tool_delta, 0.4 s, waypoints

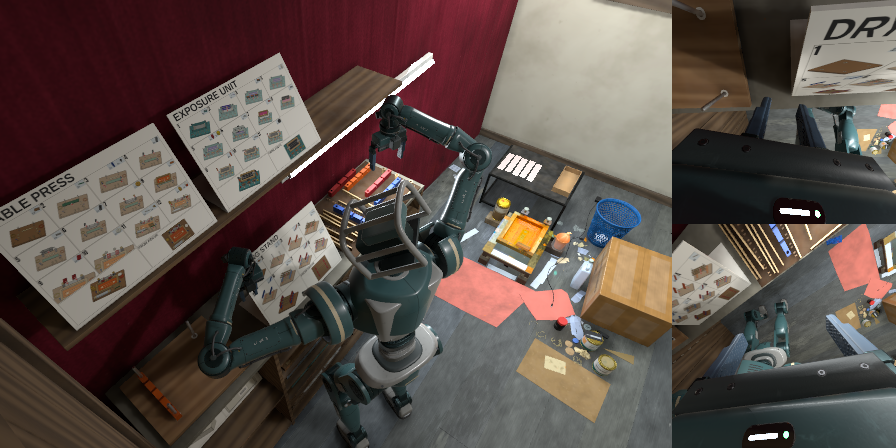R 164 932 1139, 0 100 0, 84 0 54, 110. L -310 1210 777, -4 100 2, 81 2 59, 36. Base. Camera 1430, -1 74 67, 100 1 0

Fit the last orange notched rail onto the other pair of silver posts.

R500500500 L500500500 B508476499
